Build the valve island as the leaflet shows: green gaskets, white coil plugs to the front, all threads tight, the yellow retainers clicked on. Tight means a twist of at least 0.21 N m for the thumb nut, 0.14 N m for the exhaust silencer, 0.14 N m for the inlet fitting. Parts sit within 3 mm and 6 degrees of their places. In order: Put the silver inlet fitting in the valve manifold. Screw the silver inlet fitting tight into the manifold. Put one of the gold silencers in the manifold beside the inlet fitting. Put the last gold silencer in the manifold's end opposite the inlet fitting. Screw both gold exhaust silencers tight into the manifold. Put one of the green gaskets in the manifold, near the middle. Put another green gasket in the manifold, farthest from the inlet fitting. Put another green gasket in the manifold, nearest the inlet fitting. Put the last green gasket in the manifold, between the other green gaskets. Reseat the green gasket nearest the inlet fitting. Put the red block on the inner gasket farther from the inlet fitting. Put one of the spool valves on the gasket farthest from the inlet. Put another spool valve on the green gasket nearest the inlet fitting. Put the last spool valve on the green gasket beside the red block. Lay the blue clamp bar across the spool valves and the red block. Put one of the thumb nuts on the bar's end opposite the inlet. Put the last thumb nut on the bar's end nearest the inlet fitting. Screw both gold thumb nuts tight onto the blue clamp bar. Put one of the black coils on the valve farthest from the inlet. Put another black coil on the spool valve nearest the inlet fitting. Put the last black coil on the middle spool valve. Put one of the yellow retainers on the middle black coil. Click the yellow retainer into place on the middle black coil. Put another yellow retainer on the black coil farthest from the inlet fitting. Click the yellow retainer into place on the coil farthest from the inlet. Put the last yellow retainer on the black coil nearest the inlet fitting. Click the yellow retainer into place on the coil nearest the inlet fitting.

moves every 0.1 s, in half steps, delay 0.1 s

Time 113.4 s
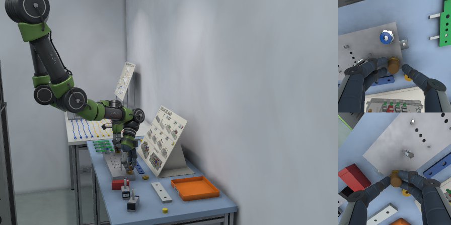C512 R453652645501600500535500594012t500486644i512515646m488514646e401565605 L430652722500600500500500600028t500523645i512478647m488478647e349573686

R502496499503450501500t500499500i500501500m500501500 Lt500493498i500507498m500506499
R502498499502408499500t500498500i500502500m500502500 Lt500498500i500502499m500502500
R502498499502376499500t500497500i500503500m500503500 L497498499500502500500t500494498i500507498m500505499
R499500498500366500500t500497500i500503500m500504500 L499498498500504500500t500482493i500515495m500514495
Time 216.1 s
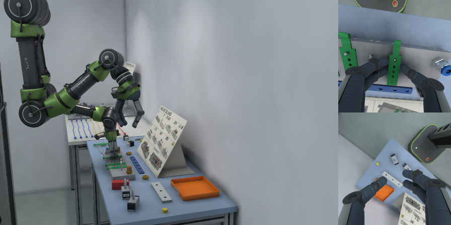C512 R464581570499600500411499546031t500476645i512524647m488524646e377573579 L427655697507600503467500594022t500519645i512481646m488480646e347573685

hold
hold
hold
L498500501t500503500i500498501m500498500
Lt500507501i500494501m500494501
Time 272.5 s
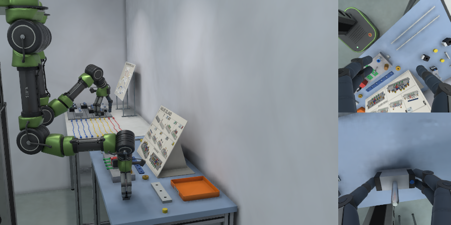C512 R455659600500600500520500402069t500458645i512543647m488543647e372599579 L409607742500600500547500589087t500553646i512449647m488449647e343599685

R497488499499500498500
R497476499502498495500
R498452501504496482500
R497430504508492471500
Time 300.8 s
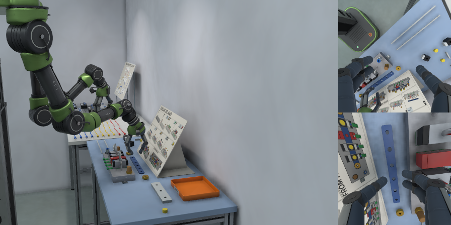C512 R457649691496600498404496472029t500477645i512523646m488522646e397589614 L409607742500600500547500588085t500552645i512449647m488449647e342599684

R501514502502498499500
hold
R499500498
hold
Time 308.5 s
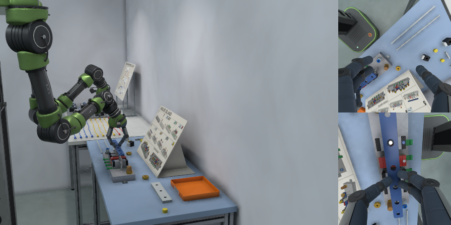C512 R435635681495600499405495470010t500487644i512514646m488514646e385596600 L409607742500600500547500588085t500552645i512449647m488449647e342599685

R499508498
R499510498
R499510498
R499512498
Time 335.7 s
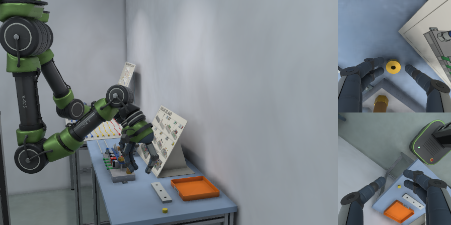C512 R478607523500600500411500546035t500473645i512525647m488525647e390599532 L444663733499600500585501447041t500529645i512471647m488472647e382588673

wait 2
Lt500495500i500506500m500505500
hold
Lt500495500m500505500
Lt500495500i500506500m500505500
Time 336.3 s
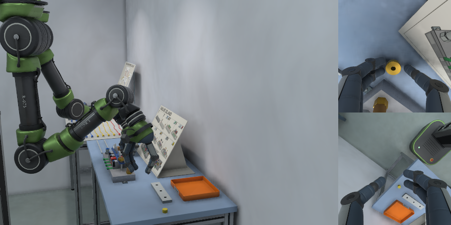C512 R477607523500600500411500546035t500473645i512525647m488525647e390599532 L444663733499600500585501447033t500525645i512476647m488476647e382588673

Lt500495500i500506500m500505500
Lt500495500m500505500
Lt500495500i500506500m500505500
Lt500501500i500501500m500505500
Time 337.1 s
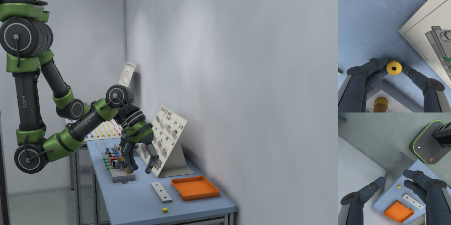C512 R477607523500600500411500546035t500473645i512525647m488525647e390599532 L444663733499600500585501447021t500520645i512481647m488482647e382588673

L499494498
L499484498m500507498
L499466498
L498446496502498499500
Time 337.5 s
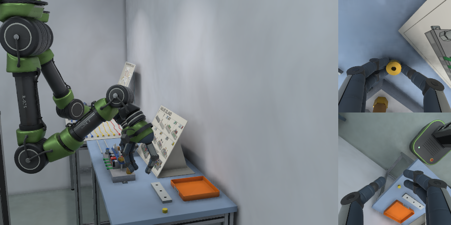C512 R478607523500600500411500546035t500473645i512525647m488525647e390599532 L444662733499600500585501447021t500519645i512481647m488482646e381589672

L493424490502490499500
L488408479500476500500
L478404464500456500500t500489496i500510497m500509497
L468412449500438500500t500488496i500511497
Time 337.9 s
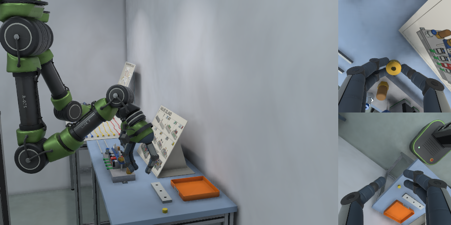C512 R478607523500600500411500546035t500473645i512525647m488525647e390599532 L443649731500600501589501454021t500519645i512481647m488482646e377592666

L459432436499420498500
L454454427499406498500
L454474422499400498500
L455488424500402500500
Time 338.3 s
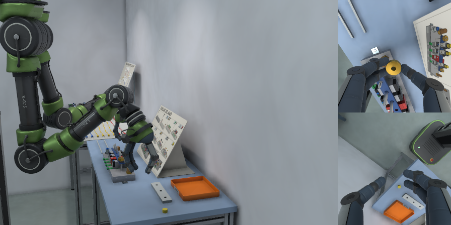C512 R477607523500600500411500546035t500473645i512525647m488525647e390599532 L436638721500600500600500501020t500519645i512481647m488482646e367598649

L460496433500414500500
L466498445500430500500
L476500461499450498500
L484502477500470500500
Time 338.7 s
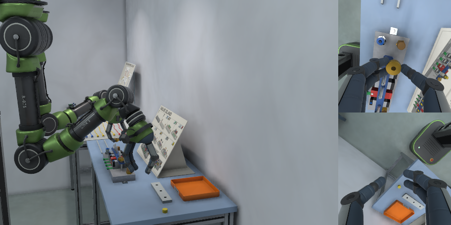C512 R477607523500600500411500546035t500473645i512525647m488525647e390599532 L429637710500600500587500549020t500519645i512481647m488482646e357599636

L492504488500484500500
L496508496
L498508496
L497506499
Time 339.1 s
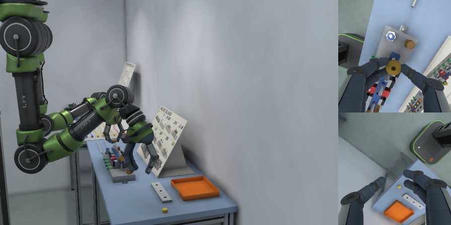C512 R478607523500600500411500546035t500473645i512525647m488525647e390599532 L428638708500600500582500558020t500519645i512481647m488482646e356599635

hold
hold
hold
L497500499498500501500
L498500501497500504500
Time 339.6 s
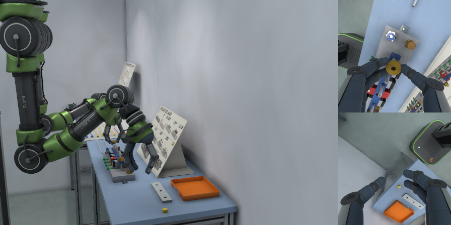C512 R478607523500600500411500546035t500473645i512525647m488525647e390599532 L427639708500600500582500557020t500519645i512481647m488482646e356599635

L498502501496500506500
L498504501
L497508499
L497508499
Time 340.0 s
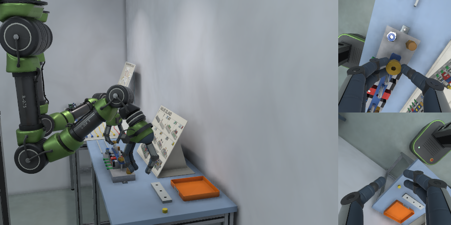C512 R478607523500600500411500546035t500473645i512525647m488525647e390599532 L427640708497600499582503557020t500519645i512481647m488482646e357599636

L497508499
L499506498
L499506498
L499506498
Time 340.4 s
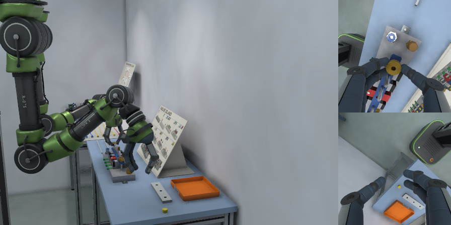C512 R477607523500600500411500546035t500473645i512525647m488525647e390599532 L427641708497600498582503557020t500519645i512481647m488482646e357599636

L498508501
L498510501
L497512499
L497510499t500489496i500512495
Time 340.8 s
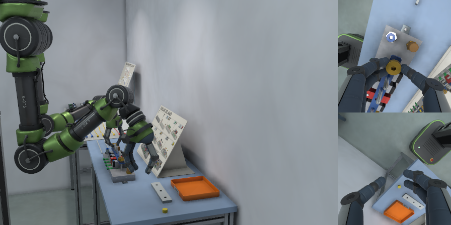C512 R478607523500600500411500546035t500473645i512525647m488525647e390599532 L427643708497600499582503557020t500519645i512481647m488482646e356599636

L499508498
hold
hold
hold
L499500498500540500500
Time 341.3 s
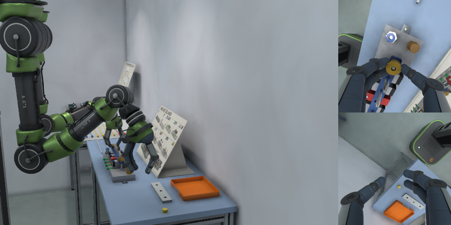C512 R477607523500600500411500546035t500473645i512525647m488525647e390599532 L427644708497600499582503557020t500519645i512481646m488482646e356599636

L498500496500578500500
L498500496500608500500
L498500496499614498500
L498500496499616498500
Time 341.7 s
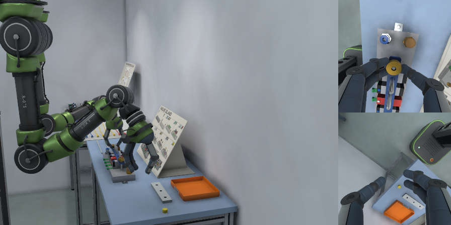C512 R478607523500600500411500546035t500473645i512525647m488525647e390599532 L427644707496600500599504517020t500519645i512481646m488483646e359599638

L498500496500616500500
L498500496500616500500
L498500496498610501500
L498500496498576501500
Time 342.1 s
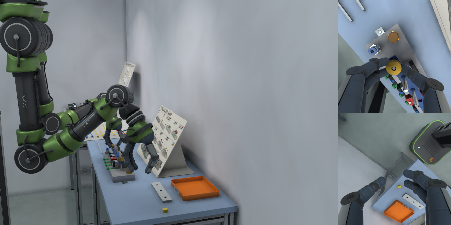C512 R477607523500600500411500546035t500473645i512525647m488525647e390599532 L427644707497600503586504449020t500519645i512481646m488483646e364598646

L498500496498540501500
hold
hold
hold
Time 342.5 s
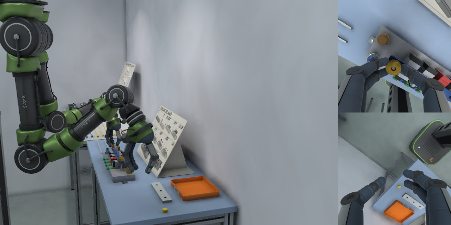C512 R478607523500600500411500546035t500473645i512525647m488525647e390599532 L427644707498600502570503429020t500519644i512481646m488482646e366598649

R496500509500496500500 L499500498500498500500
R492500524500492500500
R484500553500482500500
R475498580500474500500
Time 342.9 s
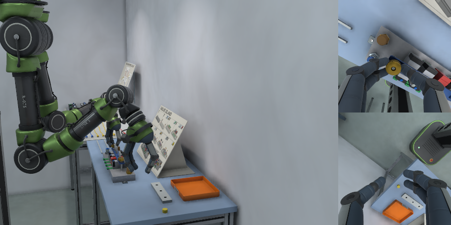C512 R477607525500600499410500544035t500473645i512525647m488525647e389599532 L427644707498600502570503429020t500519644i512481646m488482646e366598649

R468498610502464499500
R461498633502456499500
R457500647503452501500
R456500654503450501500
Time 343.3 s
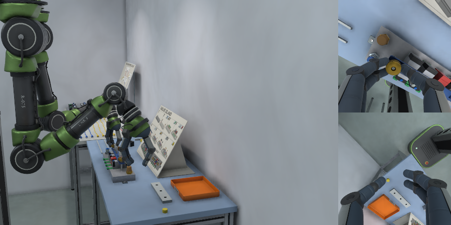C512 R472607545500600499403500523035t500473645i512525647m488525647e385599530 L427644707498600502570503429020t500519644i512481646m488482646e366598649

R454500655503450501500
R455498656503448501500
R454498655503448501500
R457498656504448500500
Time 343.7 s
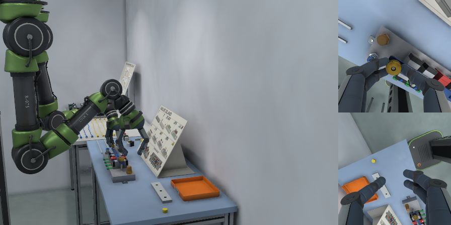C512 R465607572500600499400500493035t500473645i512525647m488525647e389599531 L427644707498600502570503429020t500519644i512481646m488482646e366598649

R454500655504450500500
R455502656504450500500
R455508656504450498500
R457518656505448497500
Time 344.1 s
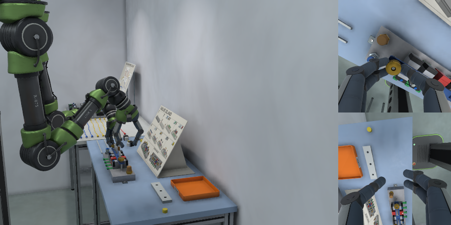C512 R458607600501600500407501463035t500473645i512525647m488525647e396598539 L427644707498600502570503429020t500519644i512481646m488482646e366598649

R456536654507448496500
R455552652508450498500
R457570647508452498500
R459580641508454498500
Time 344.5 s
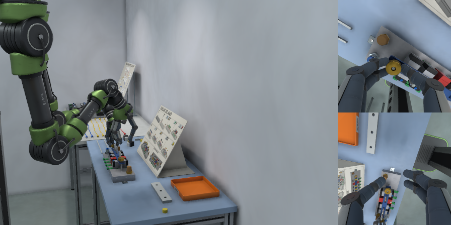C512 R451614627502600502423503437035t500473645i512525647m488525647e399597548 L427644707498600502570503429020t500519644i512481646m488482646e366598649

R464590630507456496500
R468590614505462497500
R476582586505472497500
R482566558506480499500
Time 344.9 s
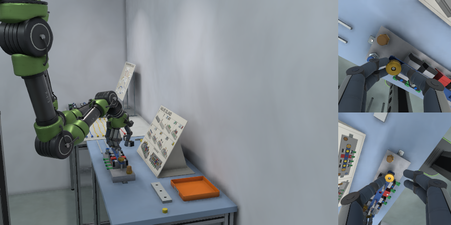C512 R445629649503600505441506419035t500473645i512525647m488525647e400595556 L427644707498600502570503429020t500519644i512481646m488482646e366598649

R491546531499490503500
R497530513490496507500
R500514504487498506500
hold
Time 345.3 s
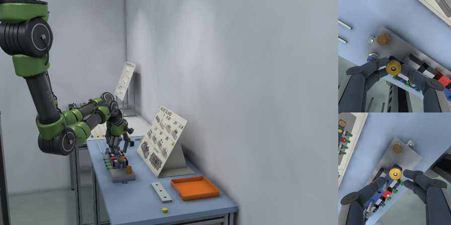C512 R443637655501600502446502416035t500473645i512525647m488525647e402594560 L427644707498600502570503429020t500519644i512481646m488482646e366598649

R499500498498500501500
hold
hold
R501504497
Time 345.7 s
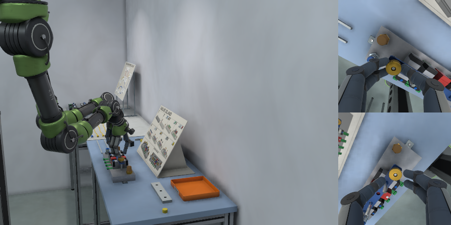C512 R443638655500600500446500416035t500473645i512525647m488525647e402593561 L427644707498600502570503429020t500519644i512481646m488482646e366598648

R501512497
R503522496
R503526496
R501524497
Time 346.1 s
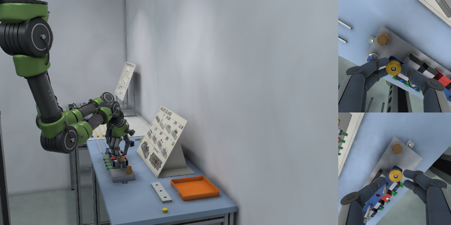C512 R444640655500600500446500416035t500473645i512525647m488525647e402593560 L427644707498600502570503429020t500519644i512481646m488482646e366598648

R499520498
hold
hold
hold
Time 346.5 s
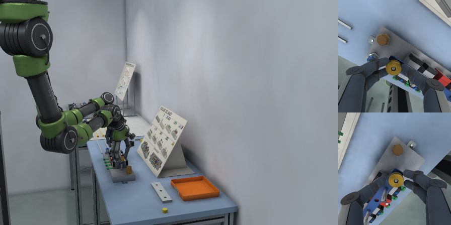C512 R444644655500600500446500416035t500473645i512525647m488525647e402593560 L427644707498600502570503429020t500519644i512481646m488482646e366598648

hold
hold
hold
R502498495
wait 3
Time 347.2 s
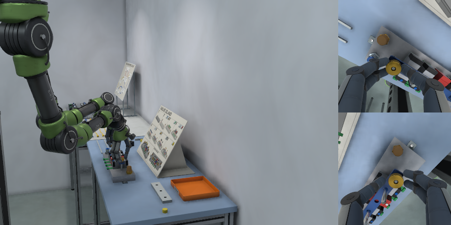C512 R444643655500600500446500416035t500473645i512525647m488525647e402594560 L427644707498600502570503429020t500519644i512481646m488482646e366598648

Rt500503500i500496500m500496500 L498498496498498496500t500492498i500509498m500507498
R498500496500502500500t500504500i500495500m500495500 L498496496496498496500t500497499i500504499m500503499
Rt500504500i500495500m500495500 L498496496496496496500t500501500i500499500m500499500
R498498496500508500500t500504500i500495500m500495500 L499496498498490496500t500502500i500498500m500498500
R499498498500540500500t500504500m500500499 L499498498500458500500t500503500i500497500m500497500
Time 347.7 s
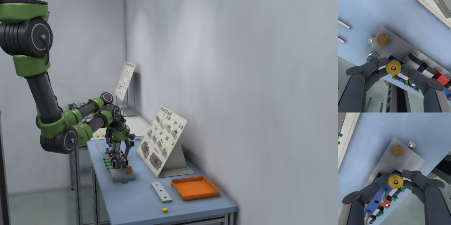C512 R444644655500600500445500416027t500477645i512521647m488522647e402594560 L427644707500600500571500430023t500520645i512479647m488481646e366598648

R501498497500578500500t500502499i500498499m500497499 L500498500500422500500t500503500i500497500m500497500
R501500497500608500500t500507497i500494497m500492497 L500498500500394500500
R501498497501620497500t500507497 L498498501502384499500t500502500m500497500
R500498496501624497500t500510497i500493498m500489497 L498498501502382499500t500502500i500499500
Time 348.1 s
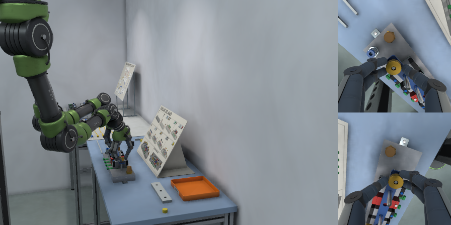C512 R444644654499600500414499449021t500480644i512517645m488521646e401592565 L427644707499600499595500469029t500523645i512476647m488478646e361599641

R501498497499624498500t500513495i500491497m500486496 L498498501502382499500m500498500
R501498497500624500500t500515494i500488496m500484495 L500498500502382499500t500502500i500499500
R501496497500616500500t500516493i500487495m500482494 L500498500502390499500
R502496499499582498500t500516493i500486495m500480493 L503496501504422498500
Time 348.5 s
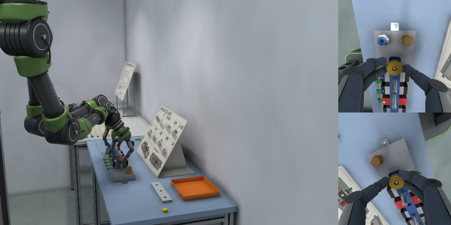C512 R444644654499600501402499521019t500483643i512516645m488521646e403587575 L427644708499600499592501539032t500525645i512476647m488476646e356599635

Rt500515494
R504496500499514498500m500481493
Ri500487496m500481494
Rt500514495 L499498498500500500500
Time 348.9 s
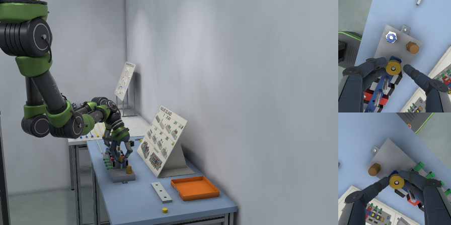C512 R444644654500600500411500546018t500483643i512516645m488521646e404585579 L427644708500600500580500561033t500526645i512475647m488476646e355599634

Rt500510497i500490497m500486496 Lt500497501i500504500m500504500
R504496500500498500500t500503499i500497499m500495499 L499500498t500496501i500505500
R506496499500490500500t500499500i500501500m500501500 L499500498500502500500i500505500m500505500
R506498499500456500500t500498500i500502500m500502500 Lt500495500i500505500m500504500
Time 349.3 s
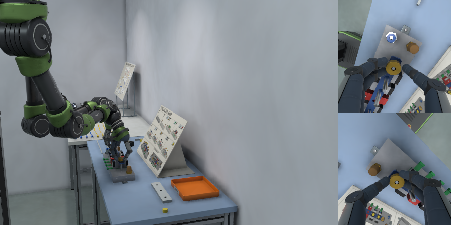C512 R444644654500600500411500545021t500482644i512518646m488523647e404585579 L427644708500600500580500560026t500523646i512479647m488479646e355599634

R504498500500418500500t500497499i500502499m500502499 L498498496500508500500t500493498i500505499m500505499
R503500501500390500500t500497500 L500498496500540500500t500487495i500510497m500510497
R500500500500380500500t500498500m500501500 L500498496500576500500t500487494i500511496m500511496
R499498498500376500500 L500498496500604500500t500493497i500506498m500506498
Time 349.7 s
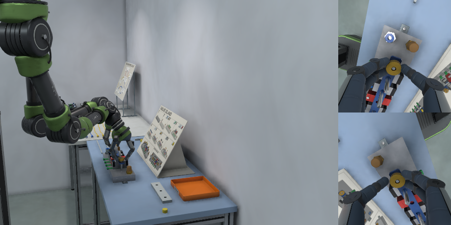C512 R445644654500600500400500492027t500479644i512522646m488525646e402590570 L427644708500600500590500543020t500519645i512482646m488481646e356599635

R499498498502376499500 L500498496502616499500t500493497
R497498499502376499500m500499500 L500496496501620497500t500491497i500507498m500507498
R499498498504384498500t500498501i500502501 L499498494499620498500t500489496i500508497m500508497
R500498500504418498500t500497501i500503501 L497498495500620500500t500488496i500509497m500509497
